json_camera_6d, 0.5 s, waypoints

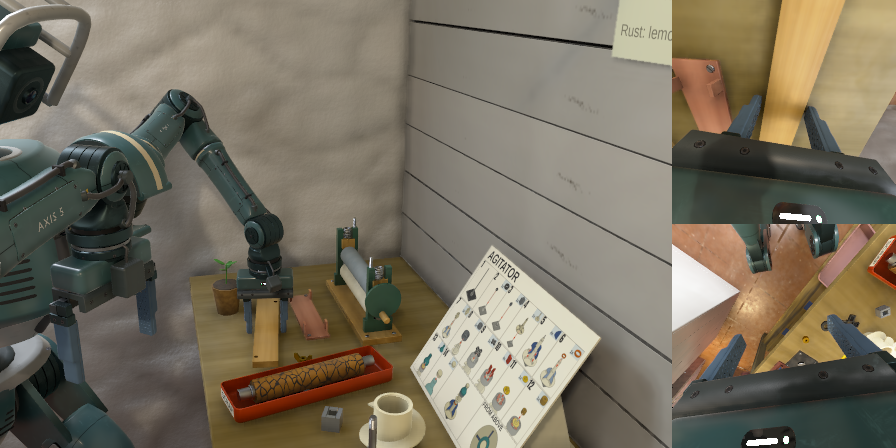R -261 144 784, -1 94 33, 42 -30 85, 110. L -143 211 1380, -1 94 33, -100 2 -7, 59. Base. Camera 675, 1 -94 -33
{"right": {"position": [-0.261, 0.144, 0.784], "rotation": [-0.906, -0.149, 0.397, 0.424, -0.299, 0.855], "gripper": 0.110}, "left": {"position": [-0.143, 0.211, 1.380], "rotation": [0.076, 0.332, -0.940, -0.997, 0.017, -0.075], "gripper": 0.059}, "base": [0.000, 0.000, 0.000]}

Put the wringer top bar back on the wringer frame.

{"right": {"position": [-0.261, 0.144, 0.784], "rotation": [-0.906, -0.149, 0.397, 0.424, -0.299, 0.855], "gripper": 0.110}, "left": {"position": [-0.143, 0.208, 1.379], "rotation": [0.076, 0.332, -0.940, -0.997, 0.018, -0.075], "gripper": 0.038}, "base": [0.000, 0.000, 0.000]}
